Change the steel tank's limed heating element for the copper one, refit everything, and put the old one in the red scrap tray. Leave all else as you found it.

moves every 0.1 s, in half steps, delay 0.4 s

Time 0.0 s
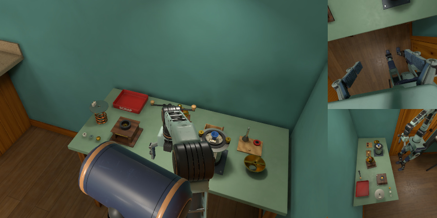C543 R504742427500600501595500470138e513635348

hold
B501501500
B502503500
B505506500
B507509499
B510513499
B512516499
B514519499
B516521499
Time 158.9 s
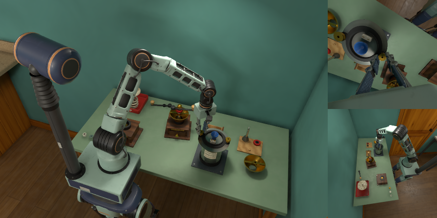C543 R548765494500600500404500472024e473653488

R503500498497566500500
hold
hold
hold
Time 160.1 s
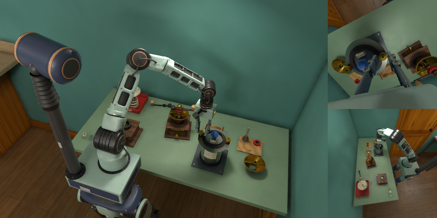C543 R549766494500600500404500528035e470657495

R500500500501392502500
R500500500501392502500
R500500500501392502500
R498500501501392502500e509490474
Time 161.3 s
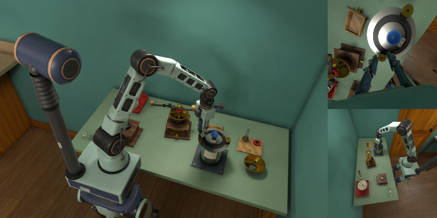C543 R549766494500600500555500417035e478648474

R498500501503392500500
R500500500501392502500
R500500500501392502500
R498500501501392502500e508498484
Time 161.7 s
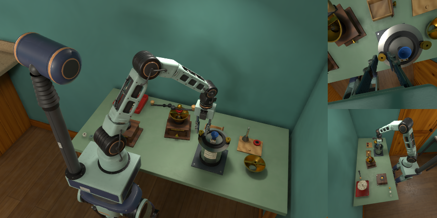C543 R549766494500600500599500483035e481647469

R500500500502392499500
R500502500502390499500
R500500500501390502500
R500500500501398502483
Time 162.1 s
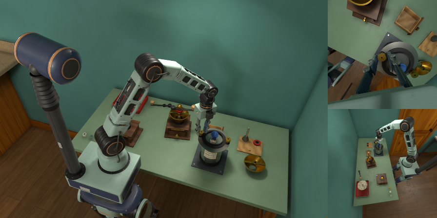C543 R549766494500600500586500551035e483647465

R500500500502426499500
R500498500502466499500
R498498501500526500500
R500498500498578501500
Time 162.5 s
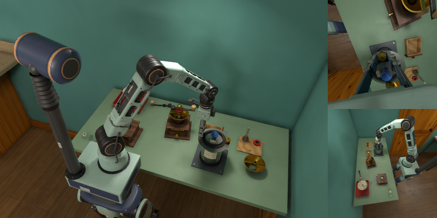C543 R549766494500600500512500599033e486647460

R500498500498602501500
R500498500499606498500
R500498500497604500500
R501498502497606500500
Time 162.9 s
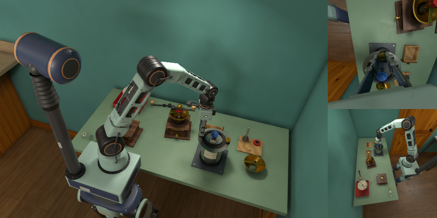C543 R549766494500600500515500599024e486647459

R501498502497604500500
R501498502498604501500
R501498502500604500500
R501498502499606498500
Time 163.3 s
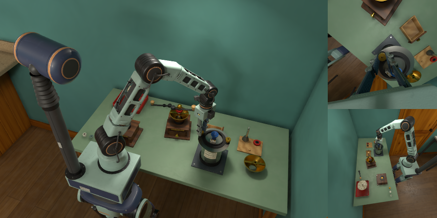C543 R549766494500600500586500551024e483647464

R501498502497604500500
R503498500498604501500
R503498500499604498500
R503498500499604498500
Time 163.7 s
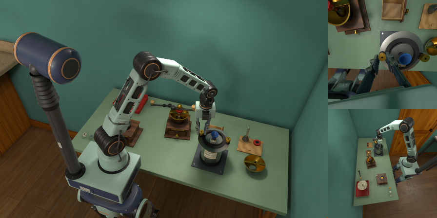C543 R549766494500600500597500476024e481647469

R503498500499606498500e486508532
R503498500499606498500
R504498499499604498500
R504498499497604500500
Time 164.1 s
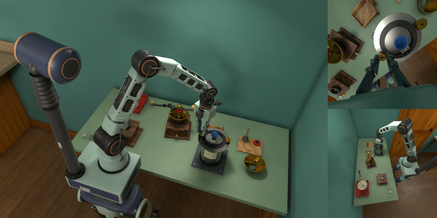C543 R548766494499600500551500414024e479648474

R504496499497606500500
R504496499496604498500
R504496499496606498500
R504496499499606498500
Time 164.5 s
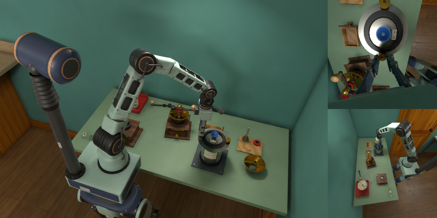C543 R548766494499600501485501401024e476649479

R504496499499606498500
R504496499499604498500
R503496498497606500500
R503496498497604500500
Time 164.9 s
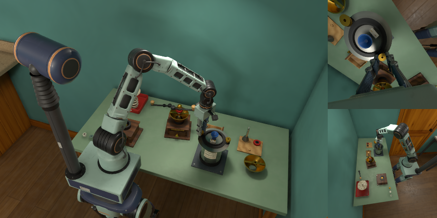C543 R548766495499600500419500441024e474652485

R503496498497604500500e484526540
R503496498499596498500
R503494498499560498500
R503494498499522498500
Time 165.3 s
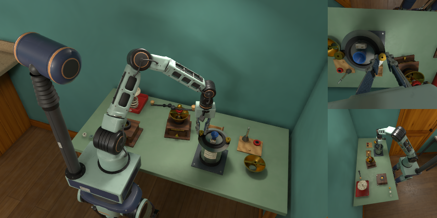C543 R548766495499600501403499525024e471656494

hold
hold
R500500500500500500500
hold
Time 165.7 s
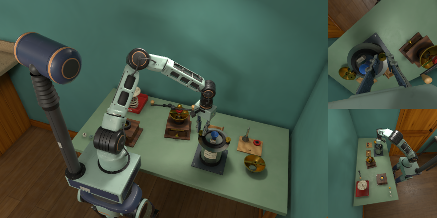C543 R548766495499600501425499566024e469660499

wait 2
R502498499499488498510
R503496498499470498500
R503496498500438500500
R503496498500408500500
R503496498500394500500
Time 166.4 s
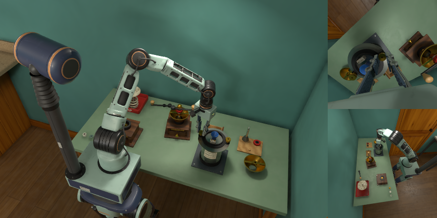C543 R548766495499600501425499566024e469660499

R500500500500392500500
R498500501500392500500
R497500500501390502500
R499500498501392502500
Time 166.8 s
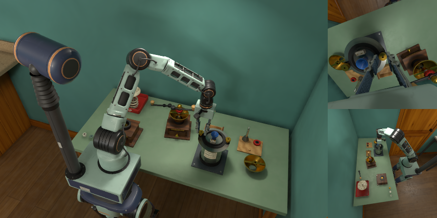C543 R549766494500600500404500528034e471657494

R500500500501392502500
R498500501500392500500
R500500500500392500500
R500500500501392502500
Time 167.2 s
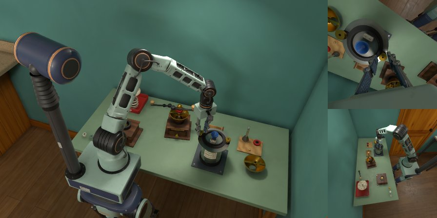C543 R549765494500600500414500449035e473652487

R501500502501390502500e511494478
R500500500501390502500
R498500501501390502500
R500500500503390500500
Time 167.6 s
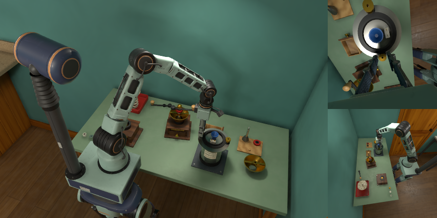C543 R549765494500600500487500401035e477649478

R500500500503392500500
R500500500500392500500
R500500500500390500500
R500500500503390500500
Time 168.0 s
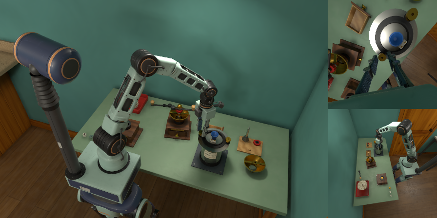C543 R549765494500600500563500423035e479648473

R500500500503392500500
R500500500500392500500
R498500501500392500500
R498500501501392502500
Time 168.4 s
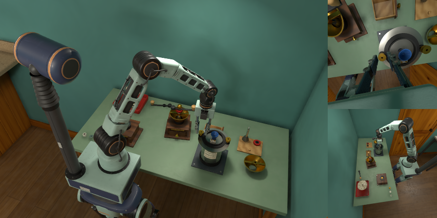C543 R549765494500600500600500493035e482647467

R499500498503394500500
R500502500503392500500
R500500500502396499483e507500485
R500500500500426500500
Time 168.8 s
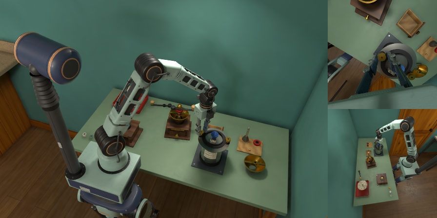C543 R549765494500600500579500561035e484647464

R498502501500466500500
R500502500500526500500
R500502500500576500500
R500502500500600500500
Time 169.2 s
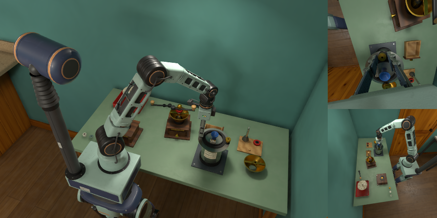C543 R549765494500600500506500600031e486647459

R500502500498606501500
R501502502498604501500
R501502502497606500500
R501502502497604500500
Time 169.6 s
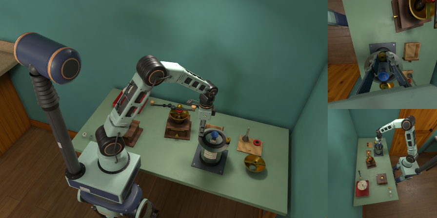C543 R549765494500600500534500594026e485647461

R501502502498606501500
R501502502500604500500
R501502502497604500500
R503502500497606500500
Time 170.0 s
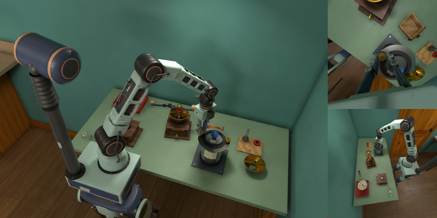C543 R549765494500600500591500542026e482647466

R503502500499606498500
R503500500499604498500
R503500500499604498500
R503500500499606498500
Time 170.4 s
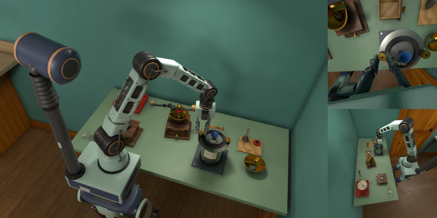C543 R549766494500600500597500476026e481647470

R503500500499604498500
R503500500497604500500
R504500499497604500500
R504500499497606500500
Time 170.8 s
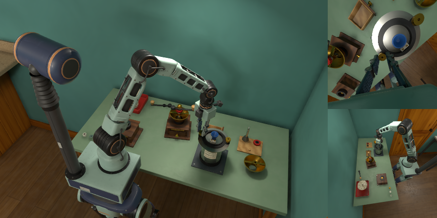C543 R548766494499600500543501410026e478648476

R504500499496606498500e483514539
R504500499496606498500
R504500499497604500500
R504500499499604498500
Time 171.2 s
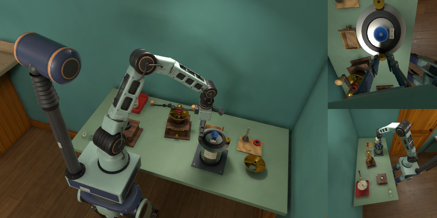C543 R548766494499600501476501403026e476650480

R504498499499604498500
R504498499499604498500
R503498498499604498500
R503498498499604498500
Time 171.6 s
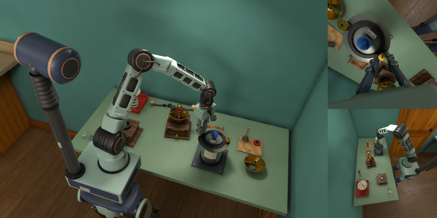C543 R548766494499600501409500458026e473653489

R504498499497598500500
R504498499497562500500e491522529
R504498499499522498500
hold
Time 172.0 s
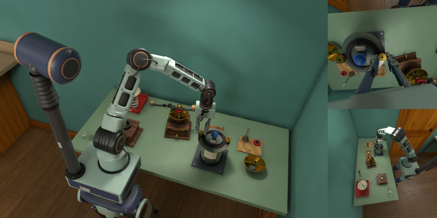C543 R548766494499600501406499533026e470657495

hold
R500500500500500500500
hold
hold
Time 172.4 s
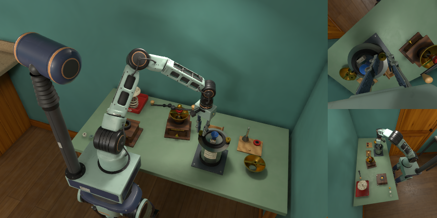C543 R548766494499600500425499566026e469660499

hold
R502498499499488498510
R503498498499470498508
R503498498500438500500
R502500499500408500500
R500500500500394500500
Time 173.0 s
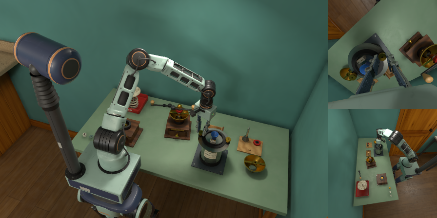C543 R548766494499600500423499564026e469660499

R498500501501392502500
R500500500501394502500
R500500500501392502500
R500500500500390500500
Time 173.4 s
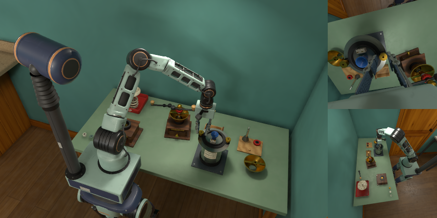C543 R549766494500600500402500518034e470657495

R498500501502390499500
R498500501501392502500
R500500500501392502500
R500500500501392502500
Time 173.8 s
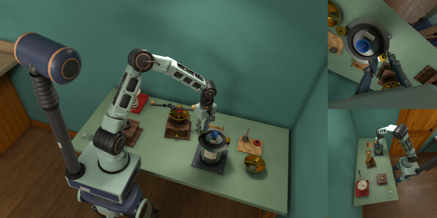C543 R549766494500600500425500433034e474652485

R499500498501392502500e509494479
R500500500500392500500
R501500502500392500500
R500500500501392502500
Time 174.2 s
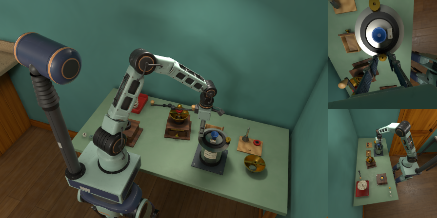C543 R549766494500600500498500400034e477649478

R500500500501392502500
R500500500503392500500
R498500501503392500500
R500500500500390500500
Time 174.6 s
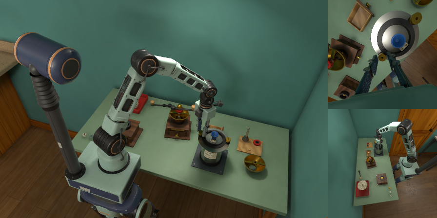C543 R549766494500600499563500423034e478648475

R500500500500390500500
R500500500501392502500
R499500498503392500500
R498500501503392500500
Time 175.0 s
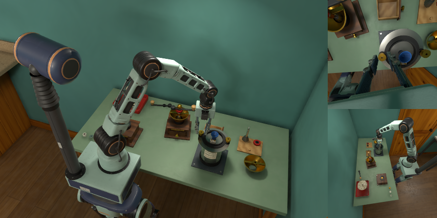C543 R549766494500600500600500493034e481647469

R498500501500390500500
R500502500500392500500
R500502500503396500481
R500500500503426500500
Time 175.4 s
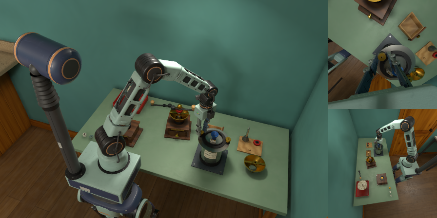C543 R549766494500600500566500575034e484647462

R500500500500466500500
R500502500500526500500
R500502500500578500500
R500502500498602501500
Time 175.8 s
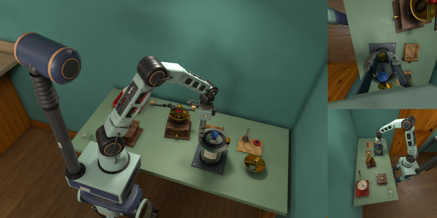C543 R549766494500600500501500600027e486647458

R500502500498606501500
R501500502497606500500e486500532
R501500502497604500500
R501500502497604500500
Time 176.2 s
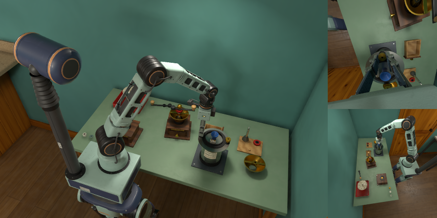C543 R549766494500600501543500590026e485647460

R501500502498604501500
R501500502498604501500
R501500502498604501500
R503500500498604501500
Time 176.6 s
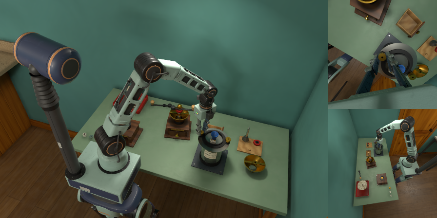C543 R549766494500600500591499542026e483647465

R503500500500604500500
R503500500499606498500
R503500500499606498500
R503500500499606498500
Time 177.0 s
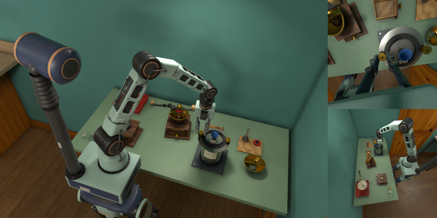C543 R549766494500600500590500457026e480647471

R503500500497602500500
R504500499497586500500
R504500499499568498500
R504498499499558498500
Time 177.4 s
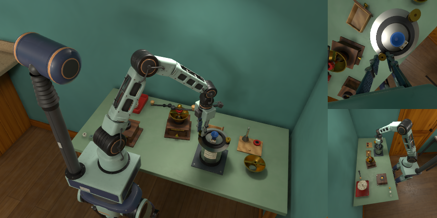C543 R548766494500600500542501409026e478648475

R504498499499556498500
R504498499499546498500
R504498499497534500500
R504498499497518500500
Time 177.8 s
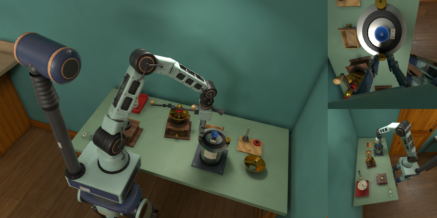C543 R548766494499600501478501402026e476650480

hold
R504498499499500498500
hold
hold
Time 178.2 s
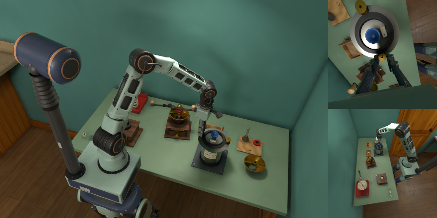C543 R548766494499600501453500411026e475650482

R504498499499520498500
R504498499499540498500
R504498499499548498500
R504498499499548498500e492510520
R504498499499542498500
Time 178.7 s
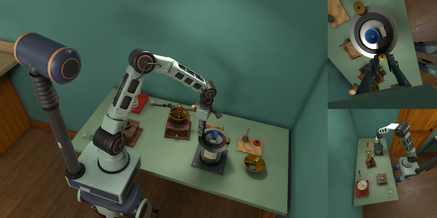C543 R548766494500600500448500415026e475651482

R504498499499532498500
R504498499499518498500
hold
R504498499500502500500
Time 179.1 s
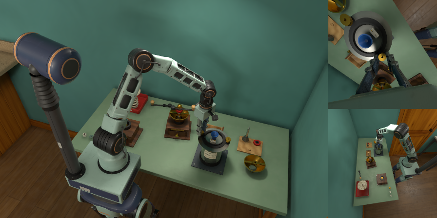C543 R548766494500600501424500435026e474652485

hold
hold
R504498499499520498500
R504498499499540498500
